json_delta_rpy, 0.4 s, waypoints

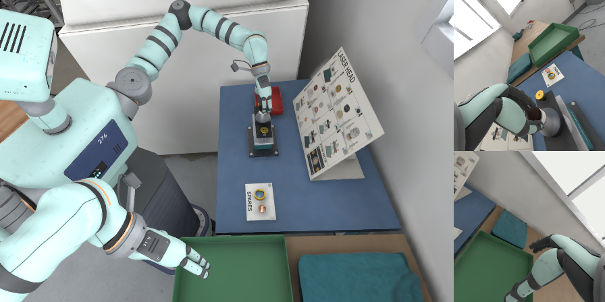R 480 -139 351, 0 0 -100, 100 0 0, 81, tips 13 -10 103, 18 89 104, 3 90 105. L 448 412 202, -1 0 -100, -68 74 0, 24, tips 13 -20 105, 19 -57 106, 4 -57 105. Base. Camera 636 -160 801, -32 48 -82, 91 41 -11

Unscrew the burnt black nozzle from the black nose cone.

{"right": {"position": {"x": -0.1, "y": 0.3, "z": 0.0}}, "left": {"position": {"x": -0.9, "y": -0.1, "z": -0.5}, "rotation": {"roll": 0.0, "pitch": -0.1, "yaw": -35.6}, "grip": 0.44, "thumb": {"thumb_x": 0.0, "thumb_y": 5.2, "thumb_z": 0.0}, "index": {"index_x": -0.1, "index_y": -6.1, "index_z": -0.1}, "middle": {"middle_x": 0.0, "middle_y": -6.5, "middle_z": 0.0}}, "base": {"forward": -0.1, "left": 0.0, "turn_left": 0.0}}
